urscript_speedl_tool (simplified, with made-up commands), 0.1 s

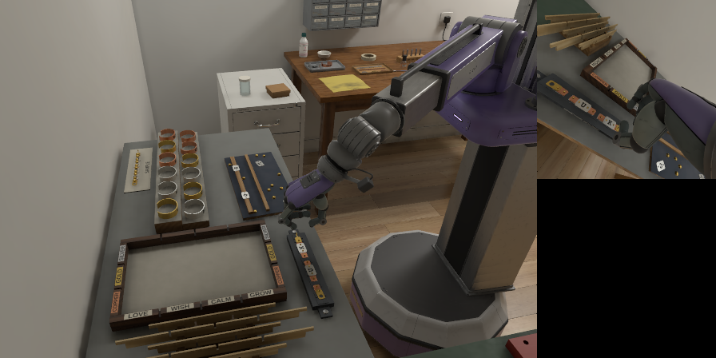R 68 581 664, 0 100 0, -98 0 -21, 10, tips 17 27 104, 18 69 106, 6 36 87, -8 31 78, -18 33 70. Base. Camera 652, -1 56 83, 100 1 0

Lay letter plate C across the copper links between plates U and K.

speedl(in_tool([0.000, 0.000, 0.000, 0.00, 0.00, 0.00]), a=5)
rq_move(229)
set_thumb([0.000, 0.000, 0.000])
set_index([0.000, 0.000, 0.000])
set_middle([0.000, 0.000, 0.000])
set_ring([0.000, 0.000, 0.000])
set_little([0.000, 0.000, 0.000])
set_base([0.032, 0.099, 0.00])
